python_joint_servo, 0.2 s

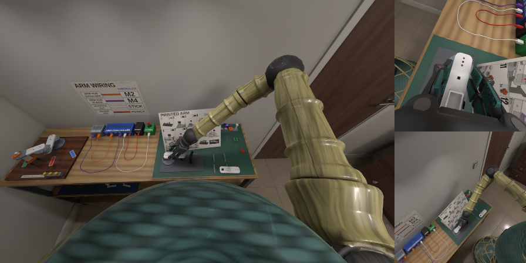R joints 98 8 43 111 59 11 27, 528 194 105, -7 57 -82, 99 11 -1, 43. Torso joints 844. Head 4 52. Camera 125 5 885, 61 4 -79, 7 -100 0
arm.servo_j([1.719, 0.137, 0.753, 1.939, 1.030, 0.187, 0.473])
arm.gripper.move(0.043)
torso.move(0.844)
head.move(0.067, 0.916)

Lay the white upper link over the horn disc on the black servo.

arm.servo_j([1.717, 0.137, 0.753, 1.937, 1.029, 0.187, 0.473])
arm.gripper.move(0.058)
head.move(0.069, 0.915)
